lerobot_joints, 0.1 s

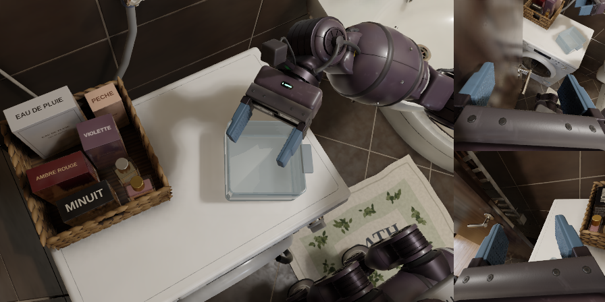R joints -22 36 49 112 -69 69 -42, 349 -561 1126, 83 51 -22, 47 -86 -22, 70. L joints 140 61 -109 143 41 -21 -88, 369 -33 1335, 37 -75 -55, -92 -40 -7, 94. Torso joints 309. Camera 527 -451 1643, -24 -22 -94, -87 49 11
{"right_j1.pos": -21.7, "right_j2.pos": 36.4, "right_j3.pos": 48.9, "right_j4.pos": 112.3, "right_j5.pos": -69.5, "right_j6.pos": 69.2, "right_j7.pos": -42.2, "right_grip.pos": 74, "left_j1.pos": 139.7, "left_j2.pos": 60.7, "left_j3.pos": -109.3, "left_j4.pos": 143.3, "left_j5.pos": 41.0, "left_j6.pos": -21.1, "left_j7.pos": -87.8, "left_grip.pos": 100, "t1.pos": 309.3}

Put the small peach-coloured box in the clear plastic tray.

{"right_j1.pos": -19.2, "right_j2.pos": 40.9, "right_j3.pos": 47.8, "right_j4.pos": 105.9, "right_j5.pos": -74.1, "right_j6.pos": 66.9, "right_j7.pos": -42.1, "right_grip.pos": 57, "left_j1.pos": 139.7, "left_j2.pos": 60.7, "left_j3.pos": -109.3, "left_j4.pos": 143.3, "left_j5.pos": 41.0, "left_j6.pos": -21.1, "left_j7.pos": -87.8, "left_grip.pos": 100, "t1.pos": 309.3}
